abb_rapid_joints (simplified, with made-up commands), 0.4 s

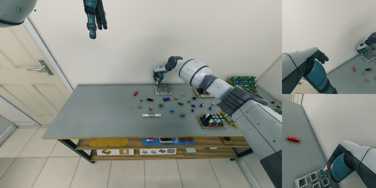R joints 87 30 -66 60 79 -54 -20, 939 -168 81, 0 0 -100, 74 67 0, 2, tips 21 42 152, 24 74 155, 9 54 87. L joints 111 42 -50 113 69 -111 57, 656 159 552, 0 0 -100, -100 0 0, 119, tips 21 14 152, 30 -130 154, 6 -130 154. Torso joints 496. Base. Camera 188 -1 646, 72 -1 -70, -2 -100 0
T_ROB_R: MoveAbsJ [87.3,29.9,-66.3,59.7,78.7,-53.8,-20.4], v10, fine, tool0;
T_ROB_R: g_MoveTo 2.3;
T_ROB_R: Set_thumb [21.3,41.6,152.4];
T_ROB_R: Set_index [24.3,74.5,154.5];
T_ROB_R: Set_middle [8.7,54.0,87.1];
T_ROB_L: MoveAbsJ [110.7,42.2,-50.0,113.1,69.0,-111.3,57.3], v10, fine, tool0;
T_ROB_L: g_MoveTo 119.0;
T_ROB_L: Set_thumb [21.5,13.6,151.9];
T_ROB_L: Set_index [29.9,-129.6,153.6];
T_ROB_L: Set_middle [5.8,-130.1,154.5];
Set_torso [495.6];
Set_base [0.0,0.0,0.0];

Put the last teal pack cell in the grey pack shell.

T_ROB_R: MoveAbsJ [88.9,34.9,-67.0,67.9,77.3,-55.7,-13.3], v150, fine, tool0;
T_ROB_R: g_MoveTo 0.0;
T_ROB_R: Set_thumb [23.3,56.5,147.5];
T_ROB_R: Set_index [26.9,59.3,149.6];
T_ROB_R: Set_middle [8.7,53.9,81.2];
T_ROB_L: MoveAbsJ [110.8,42.0,-50.1,113.1,69.0,-111.4,57.4], v10, fine, tool0;
